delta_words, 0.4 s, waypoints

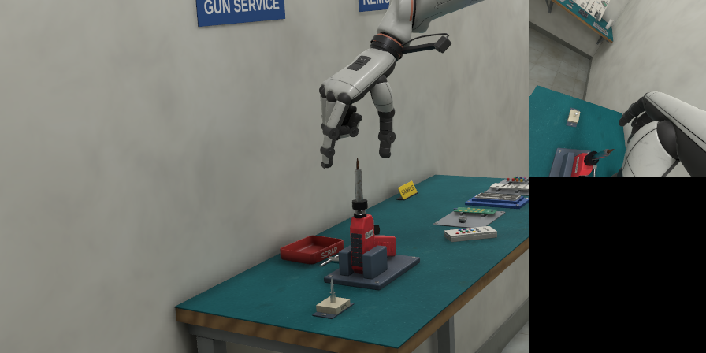R 154 277 1548, -6 100 8, -86 -1 -50, 75, tips 22 2 177, 21 134 178, 8 62 105, -14 58 94, -30 55 85. Base. Camera 1305, -1 20 98, 100 7 0

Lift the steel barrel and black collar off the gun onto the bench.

R left 1 down 6 near 5 tipaway 8 cw 10 tipleft 5 close 27t500519500i500481500m500500500r500500500l500500499
